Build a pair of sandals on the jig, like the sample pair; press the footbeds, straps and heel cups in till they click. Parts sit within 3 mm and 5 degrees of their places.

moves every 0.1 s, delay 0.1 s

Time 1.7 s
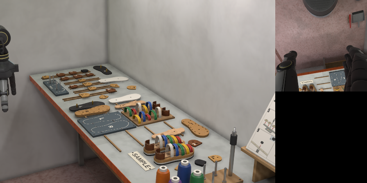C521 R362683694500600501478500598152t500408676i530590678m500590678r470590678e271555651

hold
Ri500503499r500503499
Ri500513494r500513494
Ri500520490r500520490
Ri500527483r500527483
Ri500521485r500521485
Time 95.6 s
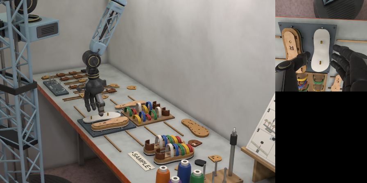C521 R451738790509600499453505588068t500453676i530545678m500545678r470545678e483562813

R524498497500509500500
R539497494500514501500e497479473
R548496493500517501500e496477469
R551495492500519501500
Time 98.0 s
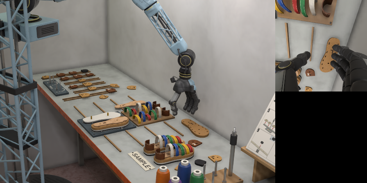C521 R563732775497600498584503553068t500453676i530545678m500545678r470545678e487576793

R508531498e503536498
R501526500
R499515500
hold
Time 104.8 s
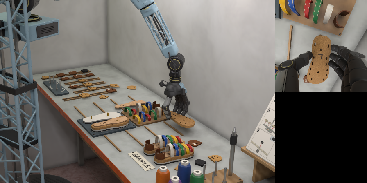C521 R546736778501600499568500573054t500460676i530538678m500538678r470538678e486568789

R444495507500479501500
R445496507501479501500
R445497506501479501500
R445496506500479501500
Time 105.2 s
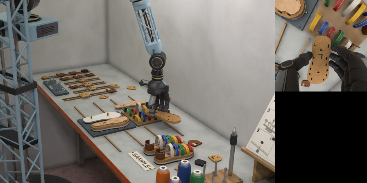C521 R526735780500600500547500588054t500460676i530538678m500538678r470538678e483559786

R444496506500480500500
R444496507500480500500
R445496505500479501500
R445496506500479501500
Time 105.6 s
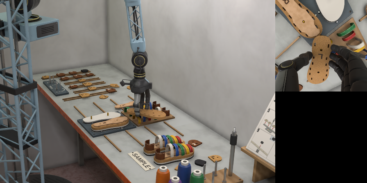C521 R504733782501600500520500598054t500460676i530538678m500538678r470538678e481551783

R445496507500479501500
R445496507500480501500
R445496506500480501500
R445496506500480500500e499498515
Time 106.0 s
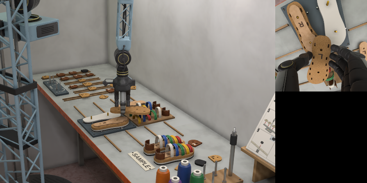C521 R482732785500600500491500600054t500460676i530538678m500538678r470538678e479546786

R445496506500479500500
R445497505500479500500
R447501507500480501500
R451508506500482501500
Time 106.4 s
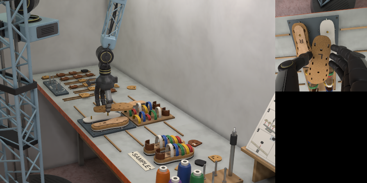C521 R457731787500600500459500591054t500460676i530538678m500538678r470538678e480548796

R466517504499488500500
R481521502499493500500e510531515
R493517501e507520505
R498508500e503509500
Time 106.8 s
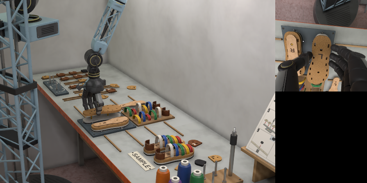C521 R447738788500600500448501586054t500460676i530538678m500538678r470538678e484559803

Re500503501
R500500500
R500500500
hold
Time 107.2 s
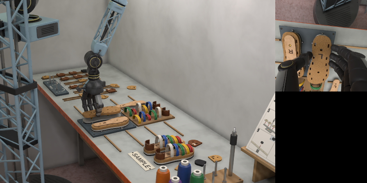C521 R447738788500600499448501586054t500460676i530538678m500538678r470538678e484560804

hold
hold
hold
R500501500501499500500
R500502500501499499500
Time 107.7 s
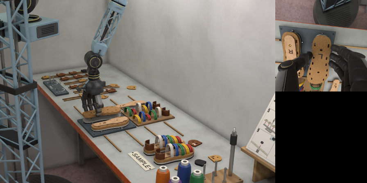C521 R447738788500600499448500586054t500460676i530538678m500538678r470538678e484560804

R500507499501499499500
R499511500
R500513500
R500512500
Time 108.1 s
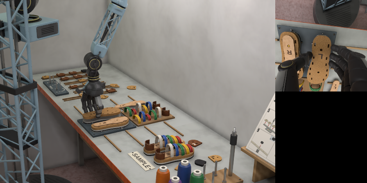C521 R447741788501600501447500585054t500460676i530538678m500538678r470538678e485564803

R500508500
hold
hold
Rt500515497i500491499m500492499r500491499
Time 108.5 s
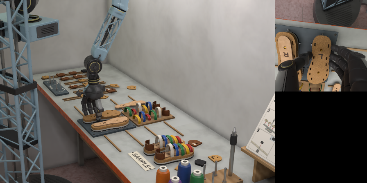C521 R447744788501600501447500585054t500460676i530538678m500538678r470538678e485567803

R500499500t500505499i500497500m500497500r500497500
Rt500499500i500501500m500501500r500501500
hold
Ri500501500m500501500r500501500
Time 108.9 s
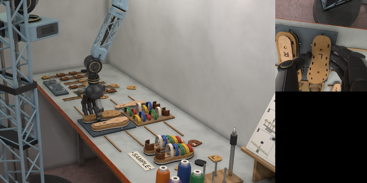C521 R447744788501600501447500585058t500458676i530540678m500539678r470539678e485566803

Rt500499500i500501500m500501500r500501500
R500498500t500497500i500503500m500503500r500503500
R500496500t500493500i500506500m500506500r500506500
R500489500
R499483500
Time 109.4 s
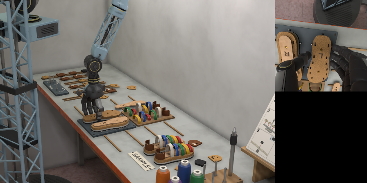C521 R447742788501600501447500585067t500453676i530545678m500544678r470544678e485564803

R499486500t500498500
R500494500
hold
hold
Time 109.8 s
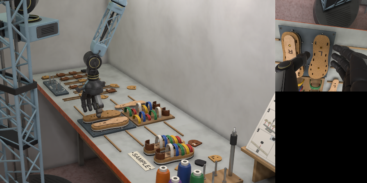C521 R447738788501600501447500585070t500452676i530546678m500545678r470545678e484560803

hold
Rt500498501i500505501m500503501r500505501
Rt500487504i500518501m500514503r500519501
Rt500471504i500553494m500529503r500553494
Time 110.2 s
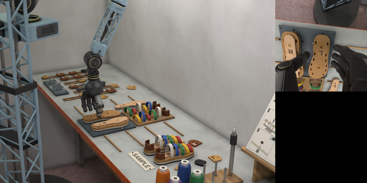C521 R447738788501600501447500585078t500448677i530552679m500550680r470552679e484560803

Rt500461499i500561486m500536499r500561486
Rt500472498i500548484m500531497r500548484
Ri500526486r500525486
Rt500491497i500513491m500507498r500514490
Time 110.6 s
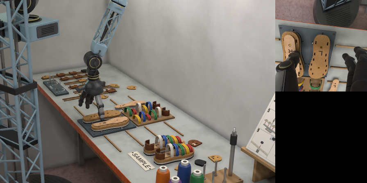C521 R447738788501600501447500585150t500414678i530612666m500587679r470613666e484560803

Ri500510492r500510492
hold
R506497508t500501499m500497500
R516493520t500505500m500493500
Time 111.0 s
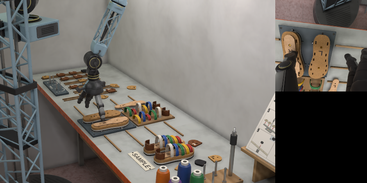C521 R447738788501600501447500585152t500409676i530624658m500590678r470625657e484560803

R527489533500501500500t500509500m500491500
R533487540t500510499m500490499
R536485543500502500500t500510499m500490499
R536484543t500508499m500490499
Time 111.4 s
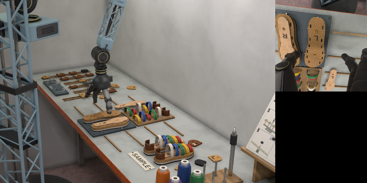C521 R460733803501600501449500586132t500421676i530624657m500576678r470625657e479550814

R535485544500501501500t500506500m500490500
R536485543500501501500t500506500m500490500
R537485544500501500500t500507500m500489500
R537485543500502500500t500508500m500489500
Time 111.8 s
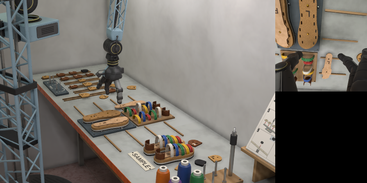C521 R472728819500600500450500587115t500427676i530625657m500565678r470625657e475543821

R536487544t500508500m500489501
R536490543500501500500t500508500m500489501
R532499538500501500500t500509500m500488500
R525509530t500509500m500488500
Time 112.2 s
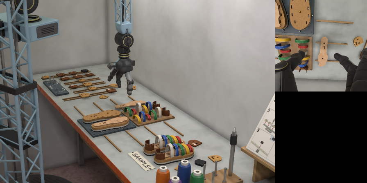C521 R486723837500600500452500588092t500436676i530625657m500552679r470625657e471539828

R515525518500501500500t500509500m500489500
R507539507t500509500m500489500
R501545501t500509500m500495500
R499541499t500509500m500495500
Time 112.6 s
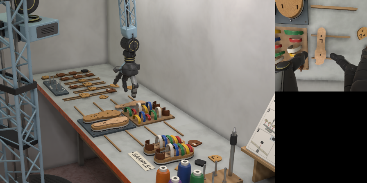C521 R492734843499600500453500588069t500446676i530625657m500538678r470625657e474548834

R499528499t500510500
R500515500t500511500
Rt500501499m500498499
Rt500507499i500497502m500488497r500498502
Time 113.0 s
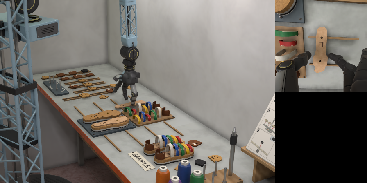C521 R492745843500600500453500588055t500457676i530625657m500535678r470625657e477560836

Rt500502500i500500499m500500499r500499500
Rt500505500i500501499m500503501
Rm500501501r500501499
R500501500t500503500m500503501r500503497
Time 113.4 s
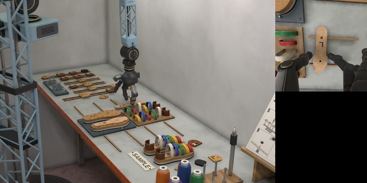C521 R492744843500600500453500588049t500461676i530625657m500533678r470620661e477560836

R500506500r500503497
R500512500t500502500r500505496
R500515499r500503497
R500514499
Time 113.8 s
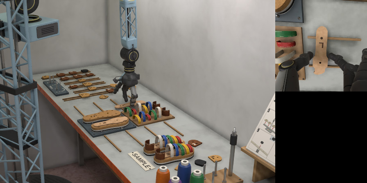C521 R492748843500600500453500588049t500462676i530625657m500534678r470621661e478562836

R500509499r500505496
Rr500505496
hold
R500502501
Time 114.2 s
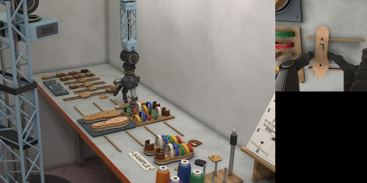C521 R492750843500600500453500588049t500463676i530625657m500535678r470623658e479565836

hold
Rt500503500m500497500
R500501500t500505500m500495500
R500500500
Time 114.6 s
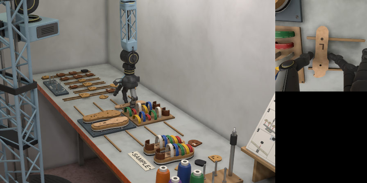C521 R492750843500600500453500588047t500464676i530625657m500534678r470624657e478565837

Rt500505500m500495500
Rt500505500m500495500
Rm500495500
Ri500499501m500495499
Rt500506498i500493506m500490497r500496503
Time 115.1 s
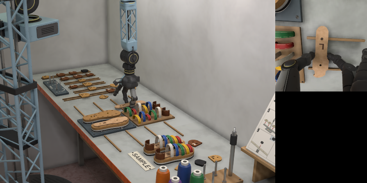C521 R492750843500600500453500588038t500468676i530625657m500529678r470624657e478565836

Rt500509497m500485495r500493506
Ri500492506r500493506
Rt500510498i500492506m500485496r500492506
Ri500492506r500492506
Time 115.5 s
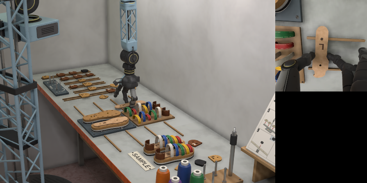C521 R492750843500600500453500588036t500469675i530617663m500528678r470618663e478565837

R500495500i500492505r500492506
R498486498i500492505r500492505
R493477490t500508498i500492505m500487497r500492505
R484474478501500499500t500505499i500492505m500492498
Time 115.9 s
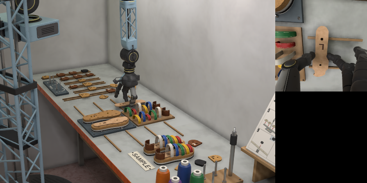C521 R491747843500600500453500588036t500469676i530607670m500528678r470607670e478563836

R476477468t500504499i500492504m500493498r500496502
R471483461501500499500t500505499i500496502r500498501
R469488458t500506498i500497501m500491497r500498501e502487476
R468491457500500499500t500507498i500498501m500489497r500497501e504491472
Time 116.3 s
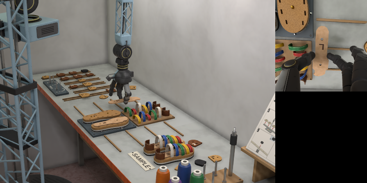C521 R482738829502600501453500588037t500469676i530599674m500528678r470603673e477553830

R468492457t500508498i500497501m500488497r500496502e504494471
R468492458500500499500t500505499m500492498r500496502e504496471
R469493458501500499500t500504499i500501500m500493498r500498501e504497471
R469493457i500504498r500501499e504500470
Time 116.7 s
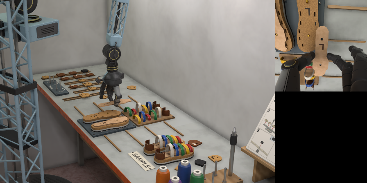C521 R469735812503600502453500588037t500469676i530596675m500528678r470598675e479550818

R469497458i500505498r500503498e505505469
R471502461500500499500e507511469
R477510469e508518476
R485516480e508523486
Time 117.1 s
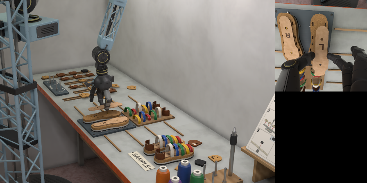C521 R458734795505600503453500588037t500468676i530601673m500528678r470601673e481552806

R493515491t500505498r500501500e506519495
R497509497e503512499
R500504499500500500500e501505501
Rt500505499
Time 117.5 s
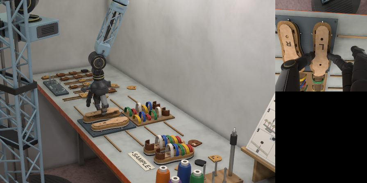C521 R455740792505600503452500588037t500468676i530602673m500528678r470602673e484559802

Ri500501499
hold
Rr500500499
hold
hold
